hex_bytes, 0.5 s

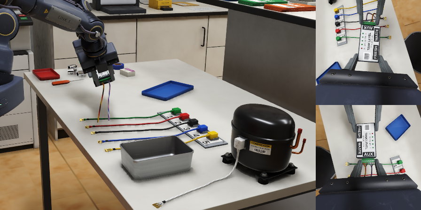R -153 398 1361, 14 83 54, 92 -31 24, 38. L -183 404 1479, 37 83 -42, -93 31 -19, 60. Camera 535, 1 33 94, 100 -3 0

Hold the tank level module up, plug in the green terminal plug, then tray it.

8167E58077838208D4FD88008008008008008008A9
